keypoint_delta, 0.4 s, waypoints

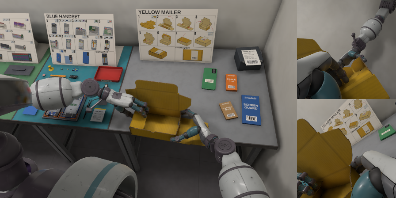R 32 946 558, -92 33 22, 23 -1 97, 119, tips 21 -16 149, 30 132 149, 6 132 154. L -146 932 617, 48 87 -11, -85 49 20, 53, tips 21 -24 153, 30 -97 155, 6 -99 155. Base. Camera 986, -8 79 60, 99 10 0

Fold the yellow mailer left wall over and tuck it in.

R499501501503499503499501494t500525504i500484504m500478501 L512504498484498503464526507t501497500i500503500m500503499 B500500500
